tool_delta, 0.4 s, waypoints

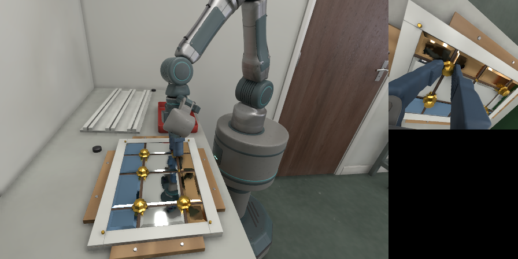R -23 373 533, 7 98 -18, 36 -19 -91, 22. Base. Camera 405, 4 48 88, 100 -8 0

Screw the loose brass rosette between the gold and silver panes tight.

R500500500499500503511 B500500500
